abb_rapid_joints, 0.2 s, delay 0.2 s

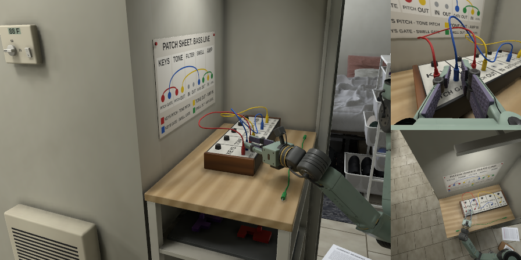R joints -119 24 63 129 90 67 36, 623 246 83, 95 -31 -5, -31 -95 2, 21. Torso joints 611. Base. Camera 145 1173 484, 57 -75 -32, -80 -60 -3
MoveAbsJ [-119.1,23.9,63.3,129.4,89.6,67.2,35.6], vmax, fine, tool0;
g_MoveTo 21.2;
Set_torso [611.5];
Set_base [0.0,0.0,0.0];

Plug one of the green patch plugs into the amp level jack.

MoveAbsJ [-114.3,38.7,56.6,135.8,95.8,75.1,11.6], vmax, fine, tool0;
Set_base [0.0,-0.1,0.0];
